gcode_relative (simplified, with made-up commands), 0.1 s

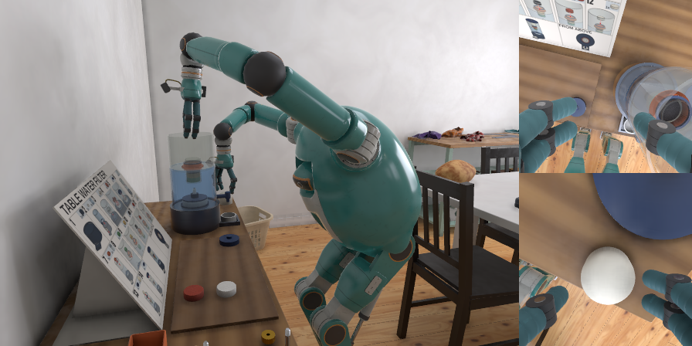R 393 -276 64, 0 0 -100, 53 -85 0, 63, tips 0 -41 146, 12 39 147, -12 39 147. L 524 65 338, 12 0 -99, 17 -99 2, 48, tips 0 33 146, 12 -32 146, -12 -32 147. Base. Camera 515 1054 438, -19 -95 -23, -98 20 -2

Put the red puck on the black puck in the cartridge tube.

T1 G91 G1 X0.0 Y0.0 Z0.0 A0.0 B0.0 C0.0 S63.3
T2 G91 G1 X0.2 Y17.9 Z-16.1 A0.5 B-0.6 C1.7 S48.9
